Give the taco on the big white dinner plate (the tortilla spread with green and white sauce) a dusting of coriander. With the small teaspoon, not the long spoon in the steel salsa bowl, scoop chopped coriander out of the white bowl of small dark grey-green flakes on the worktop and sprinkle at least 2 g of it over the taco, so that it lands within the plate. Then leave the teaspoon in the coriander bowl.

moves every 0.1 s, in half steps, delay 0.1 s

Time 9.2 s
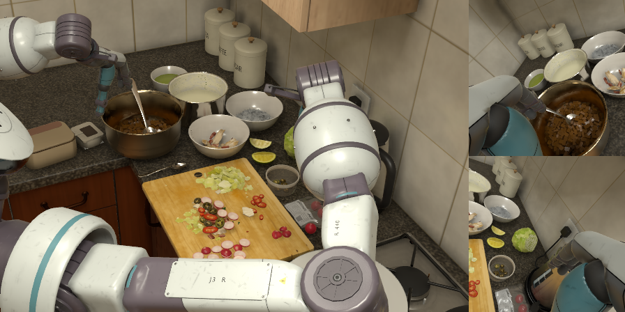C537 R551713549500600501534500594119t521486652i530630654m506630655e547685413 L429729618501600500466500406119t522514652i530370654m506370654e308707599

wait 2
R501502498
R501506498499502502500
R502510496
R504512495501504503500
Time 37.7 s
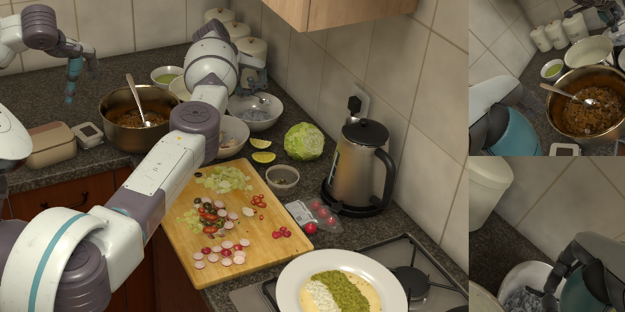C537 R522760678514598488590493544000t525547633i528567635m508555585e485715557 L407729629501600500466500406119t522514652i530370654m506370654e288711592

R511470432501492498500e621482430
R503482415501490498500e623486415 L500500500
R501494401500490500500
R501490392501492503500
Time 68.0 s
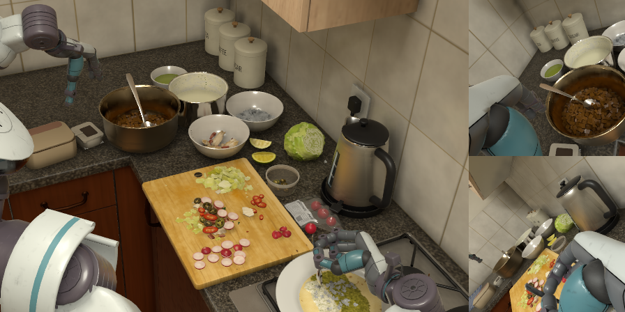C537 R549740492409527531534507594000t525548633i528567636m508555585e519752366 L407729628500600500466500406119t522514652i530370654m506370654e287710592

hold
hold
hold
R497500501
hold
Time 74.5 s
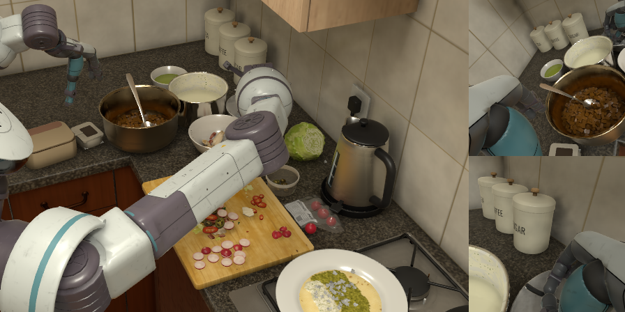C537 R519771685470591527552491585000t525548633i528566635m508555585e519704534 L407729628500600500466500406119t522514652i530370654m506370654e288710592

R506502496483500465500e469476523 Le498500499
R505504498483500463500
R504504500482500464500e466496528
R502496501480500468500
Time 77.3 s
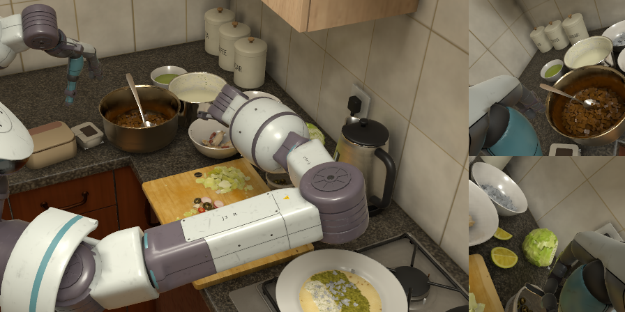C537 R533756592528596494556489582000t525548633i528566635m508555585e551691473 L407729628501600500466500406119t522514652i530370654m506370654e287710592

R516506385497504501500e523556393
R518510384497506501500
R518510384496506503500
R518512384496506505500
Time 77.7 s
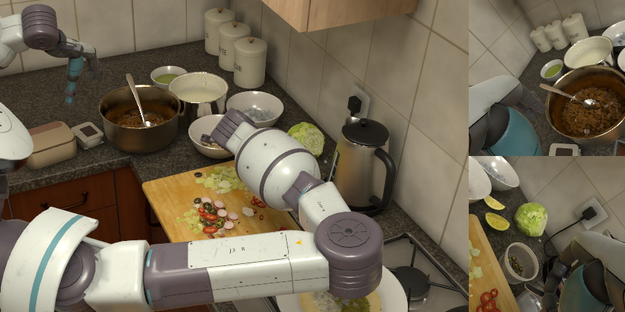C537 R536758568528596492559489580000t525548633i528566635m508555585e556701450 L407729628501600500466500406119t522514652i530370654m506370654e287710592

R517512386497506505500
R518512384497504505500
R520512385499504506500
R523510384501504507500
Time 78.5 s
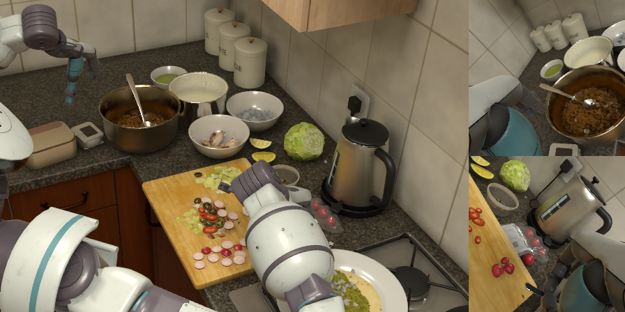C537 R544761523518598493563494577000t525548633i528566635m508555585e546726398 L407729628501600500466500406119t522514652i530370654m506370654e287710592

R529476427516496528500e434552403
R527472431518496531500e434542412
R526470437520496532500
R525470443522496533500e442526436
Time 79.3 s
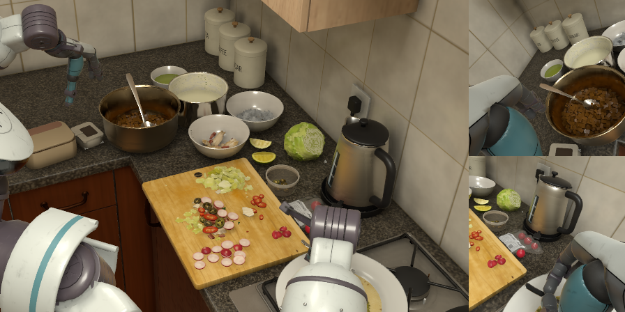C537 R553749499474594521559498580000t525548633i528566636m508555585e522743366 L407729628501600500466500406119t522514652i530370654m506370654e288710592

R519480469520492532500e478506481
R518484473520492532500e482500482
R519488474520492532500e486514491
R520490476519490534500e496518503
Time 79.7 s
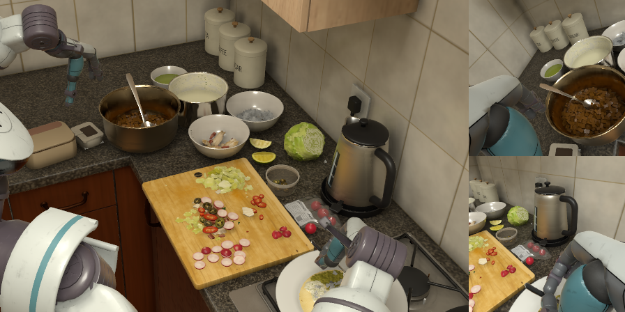C537 R556744492450580533554499584000t525548633i528566636m508555585e517747362 L407729628500600500466500406119t522514652i530370654m506370654e288710592

R522492477519488534500e500500500
R524494478517488535500e504496502
R524494478517488535500e509500509
R526494479515488534500e515510519
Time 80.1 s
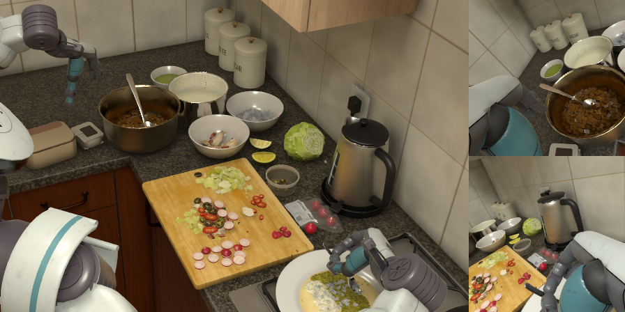C537 R560742488429560537547500588000t525548633i528566636m508555585e517747363 L407729628500600500466500406119t522514652i530370654m506370654e288710592

R527496480512486535500e520510523
R531498482512486535500e524508527
R529500485510486534500e524504527
R524500487507488528500e522502524
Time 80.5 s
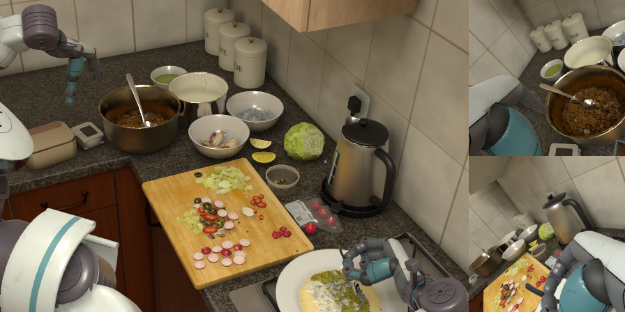C537 R565740484415540535539502592000t525548633i528566636m508555585e520749367 L407729628500600500466500406119t522514652i530370654m506370654e288710592

R515500492505492518500
R506500496503496508500
hold
hold
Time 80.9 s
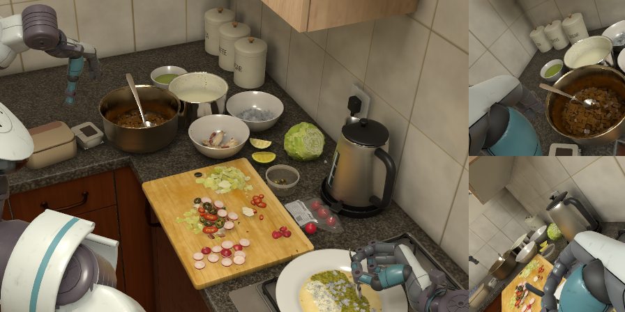C537 R568740483410529531534503594000t525548633i528566636m508555585e524749370 L407729628500600500466500406119t522514652i530370654m506370654e288710592

hold
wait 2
R487494523498502495500
R471484546494504488500
R458476573493506483500
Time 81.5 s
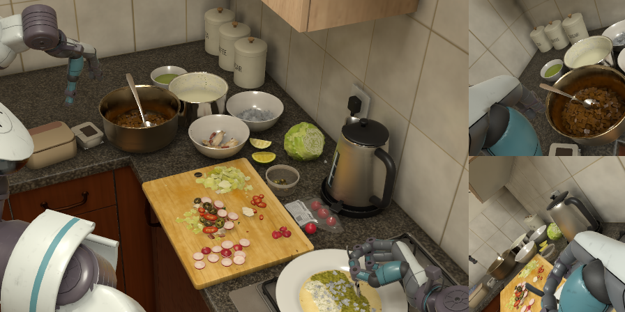C537 R566739486411532532534503594000t525548633i528566636m508555585e524749370 L407729628500600500466500406119t522514652i530370654m506370654e287710592

R451474587492508480500e514482509
R449476595492510480500
R452478599494512481500
R456484601493512483500 L500500500
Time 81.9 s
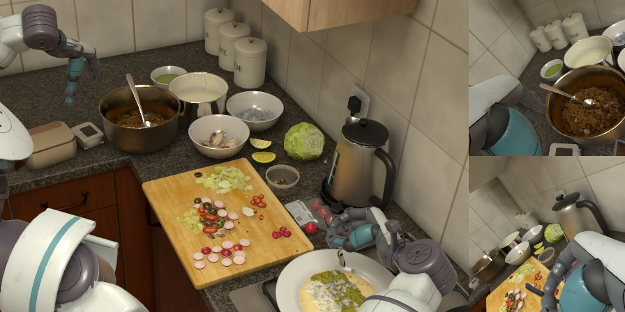C537 R556734504418546534540504592000t525548633i528566636m508555585e527744372 L407729628500600500466500406119t522514652i530370654m506370654e288710592

R455490603494510486500e532468531
R458496604494510488500e536466540
R460500605494512488500e537462542
R463504604494512490500e540460551
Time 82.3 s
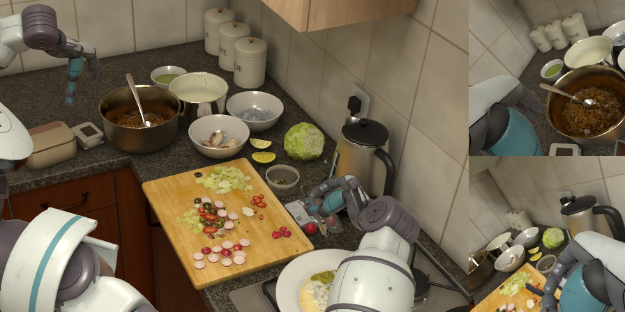C537 R547733525425555536546505589000t525548633i528566636m508555585e534737379 L407729628500600500466500406119t522514652i530370654m506370654e288710592

R463504604495512491500e539462557
R466504608495512491500
R466504608495512493500
R470506608495512493500
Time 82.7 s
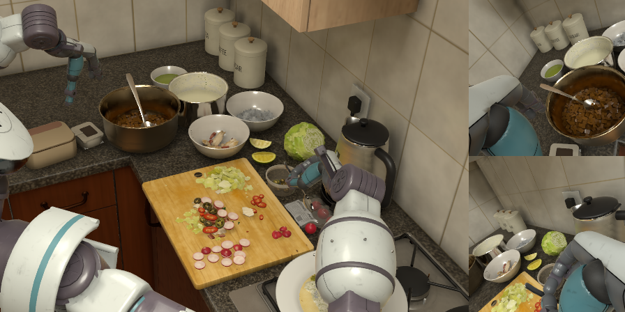C537 R540734548431561539553506585000t525548633i528566636m508555585e543728392 L407729628500600500466500406119t522514652i530370654m506370654e288710592

R472504609495512493500
R471504610495512493500
R471504610495514493500
R474502609496514494500
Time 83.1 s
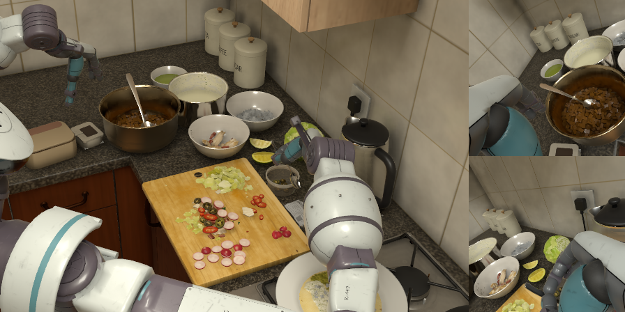C537 R534735570437566540559508580000t525548633i528566636m508555585e551719410 L407729628500600500466500406119t522514652i530370654m506370654e288710592

R475504610496512494500
R477504611495512496500e515460612
R477504611495512496500e509456613
R478502609495512496500e504460611
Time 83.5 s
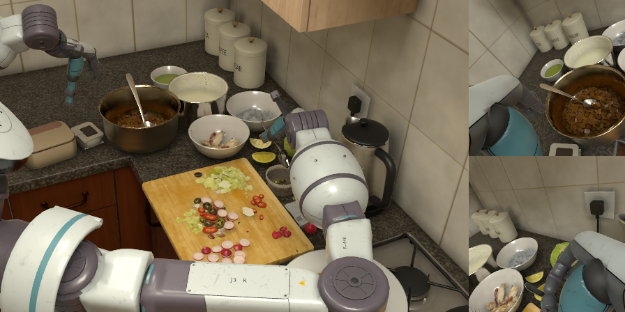C537 R529736593442569542565509575000t525548633i528566636m508555585e556711433 L407729628500600500466500406119t522514652i530370654m506370654e288710592

R478506609495512496500e498466615
R479504612495512496500e492468618
R481504613495512496500e485470617
R482504611497512496500e480474615
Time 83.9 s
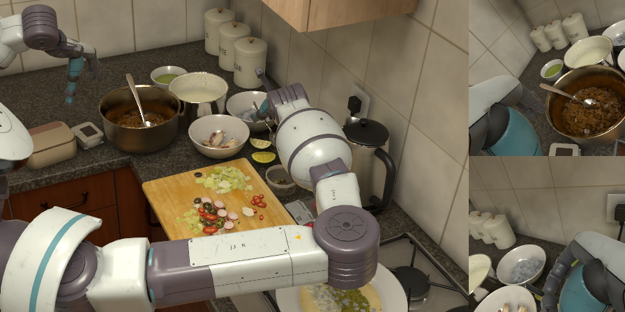C537 R525737616446572543571511570000t525548633i528566636m508555585e556704457 L407729628500600500466500406119t522514652i530370654m506370654e288710592

R482504611497512496500e474474614
R482504611497510496500e467476613
R483504612496510498500e462482610
R484506610496512498500e457488612
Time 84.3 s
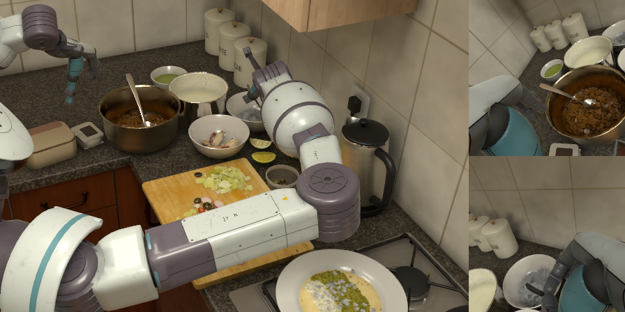C537 R521738639450574544575511565000t525548633i528566636m508555585e551698481 L407729628500600500466500406119t522514652i530370654m506370654e288710592

R486508611498512499500e452492608
R487514609499510497500e448498604
R490522608499510497500e441506607
R490530608498510499500e436512605
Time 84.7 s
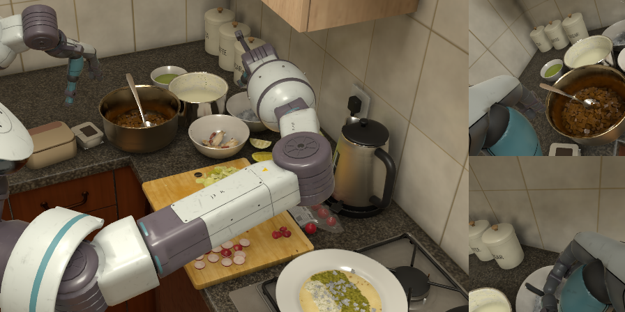C537 R518740662453576545579513560000t525548633i528566636m508555585e541697504 L407729628500600500466500406119t522514652i530370654m506370654e288710592

R492534607500510500500e431516600
R495540602500510500500
R496540596501510498500
R498534577
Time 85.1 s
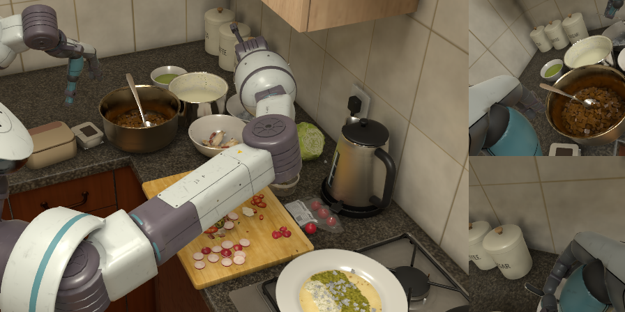C537 R516747684455576547582514556000t525548633i528566636m508555585e527701526 L407729628500600500466500406119t522514652i530370654m506370654e288710592

R500526555501506498500
R502512528
R502502510
hold
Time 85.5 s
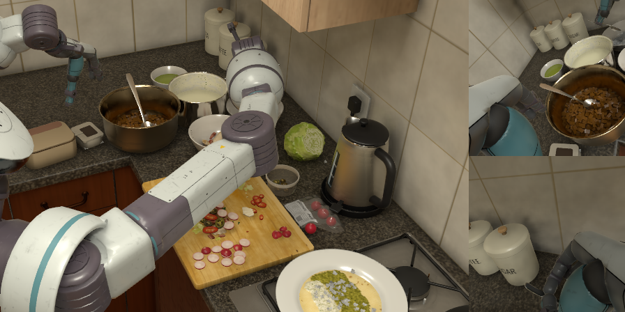C537 R515752694456576548583514554000t525548633i528566636m508555585e515707538 L407729629500600500466500406119t522514652i530370654m506370654e288710592

R503500499
hold
R500500500
R499510502505500503500 L500500500
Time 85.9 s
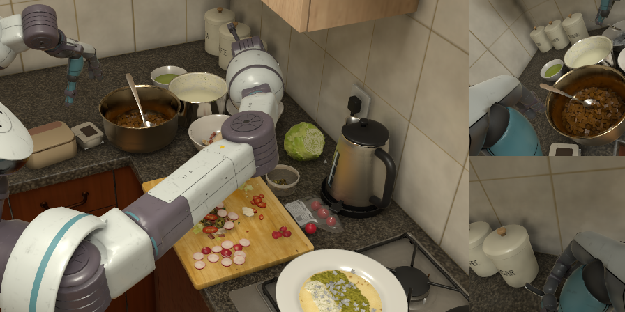C537 R516752694457576548584513553000t525548633i528566636m508555585e515707538 L407729628500600500466500406119t522514652i530370654m506370654e287710592

R498530504511500510500
R499550502514498511500e520534487
R501554498514498509500e521532484
R503548493510500507500e520526487
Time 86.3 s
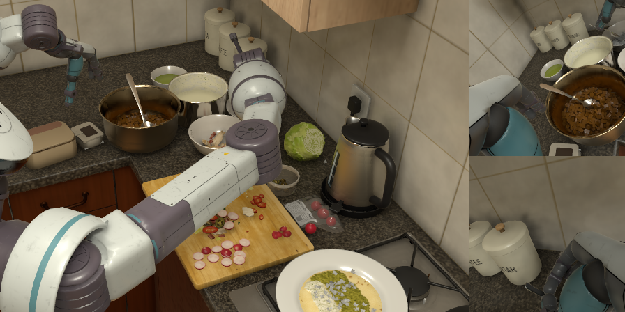C537 R515759695453570553582514555000t525548633i528566636m508555585e518711536 L407729628500600500466500406119t522514652i530370654m506370654e287710592

R503536490507502503500
R508524484503504499500
R510514478496504494500
R510510480491506487500
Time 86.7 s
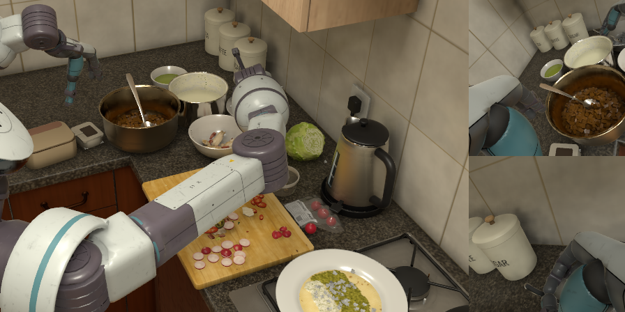C537 R516765692453568557583513554000t525548633i528566636m508555585e521714533 L407729628500600500466500406119t522514652i530370654m506370654e288710592

R505512485484510479500
R502516487481512475500
R503516486482514473500e477470520
R506514483484512474500e479468516
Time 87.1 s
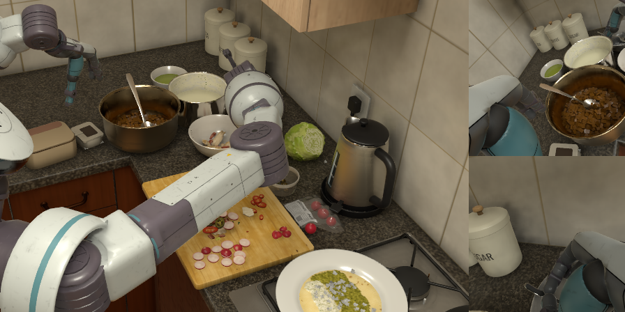C537 R518769688467579552588506547000t525548633i528566636m508555585e521710533 L407729628500600500466500406119t522514652i530370654m506370654e288710592

R509512482483510476500
R509514482478506476500
R507512486473502478500
R506512487469500481500
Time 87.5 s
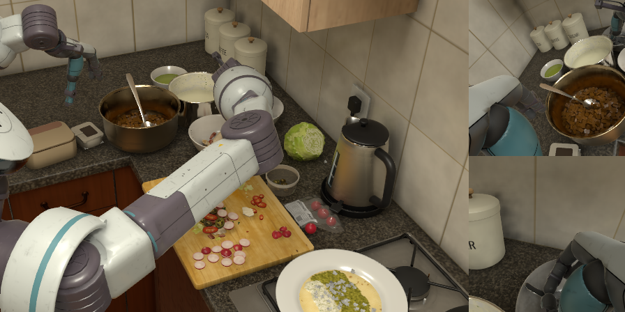C537 R521772684485590542591496541000t525548633i528566635m508555585e516705537 L407729628500600500466500406119t522514652i530370654m506370654e287710592

R502508492467500482500
R503506493465502481500
R503506493465500481500
R503504493465500481500
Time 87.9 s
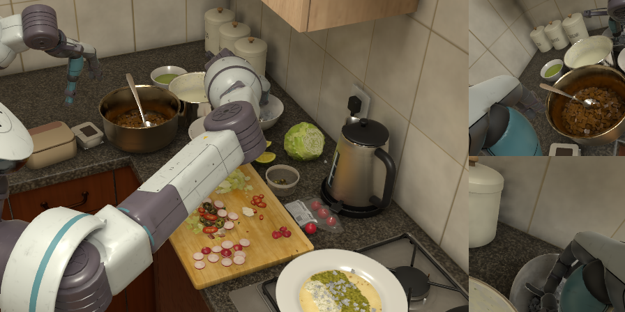C537 R523774681498598519590494542000t525548633i528566636m508555585e507704544 L407729628500600500466500406119t522514652i530370654m506370654e288710592

R503502493463500480500
R502496496467500482500
R500484500473500487500
R498470504480500490500
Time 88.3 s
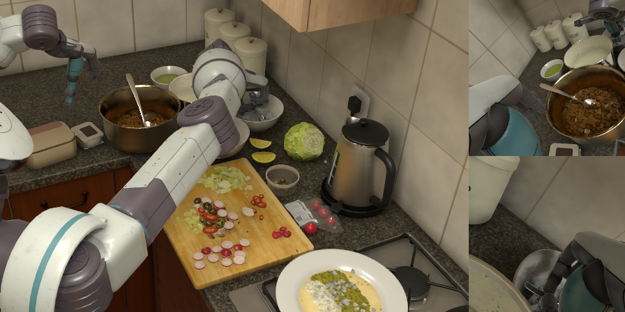C537 R524774679510599495589493544000t525548633i528566635m508555585e493708553 L407729628500600500466500406119t522514652i530370654m506370654e288710592

R495460506486500493500
R495450502489500495500
R499440493494498495500
R509440478498494495500e555432469
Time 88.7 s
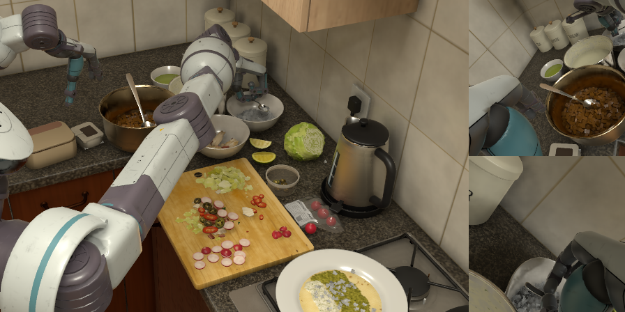C537 R523765679513598485589495545000t525548633i528566635m508555585e479710560 L407729629500600500466500406119t522514652i530370654m506370654e288710592

R514450458500492496500
R514464440501492498500
R505476425501492498500
R501486411500492500500
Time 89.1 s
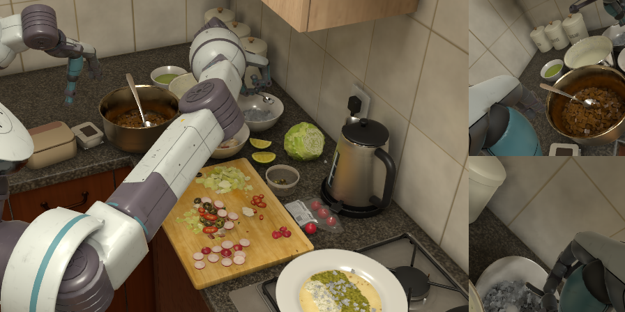C537 R525755670518597487586491550000t525548633i528566635m508555585e494695550 L407729628501600500466500406119t522514652i530370654m506370654e287711592

R497492401499492502500e597444409
R499494393501492503500e590448406
R500496386499492502500e583456402
R503500384497492501500e578472402
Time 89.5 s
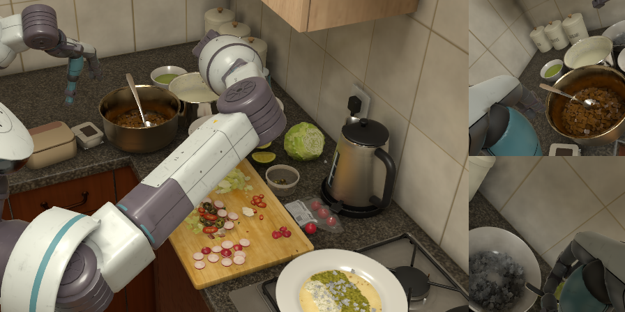C537 R525754649520597489583489555000t525548633i528566636m508555585e515682531 L407729628501600500466500406119t522514652i530370654m506370654e287710592

R505502385496492503500e583502402
R508506384496492503500e579512401
R509506384496492503500
R508506384496492500500
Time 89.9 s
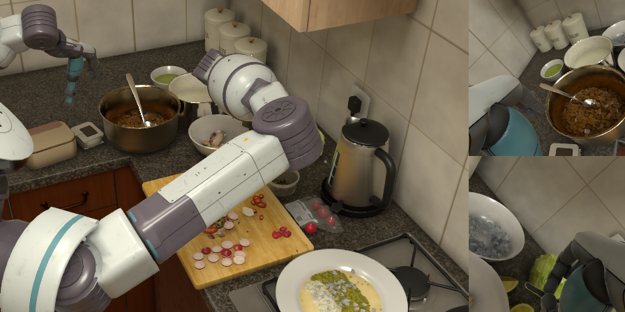C537 R526755625521597490579489561000t525548633i528566635m508555585e532680510 L407729628501600500466500406119t522514652i530370654m506370654e287711592

R508504384496492500500e562532399
R509506384496492500500e557534396
R514508384496492500500
R512508384496492500500e546544391
